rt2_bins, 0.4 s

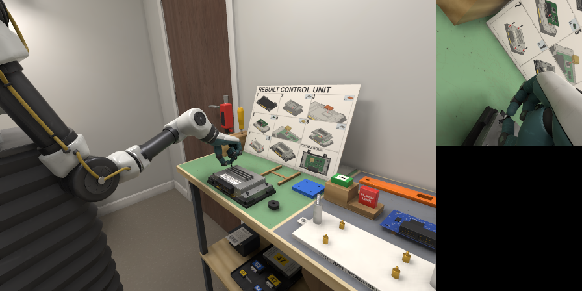R 520 -325 42, 5 -26 -97, 97 -20 11, 0, tips 17 35 106, 19 55 108, 6 43 68, -10 41 61, -22 40 55. Base. Camera -78 -693 356, 78 54 -32, 55 -83 -9

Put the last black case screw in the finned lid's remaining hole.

0 128 127 125 128 128 128 255 128 128 128 128 128 128 128 128 128 128 128 128 128 128 128 128 128 128
